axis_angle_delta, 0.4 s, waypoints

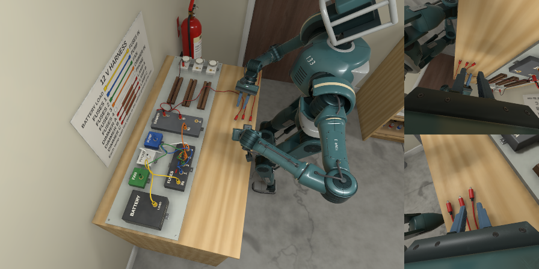R 340 47 52, 11 61 -79, 98 -20 -2, 24. L 311 282 148, 6 -62 -79, 100 9 1, 26. Base. Camera 375 860 1019, 11 -52 -85, -97 -22 1

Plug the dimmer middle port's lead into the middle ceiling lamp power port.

right position: 1.1 4.1 -1.9; rotation: 0.97 -0.22 -0.14 16.3
left position: 0.0 0.0 0.0; rotation: 0.60 -0.49 -0.62 0.1
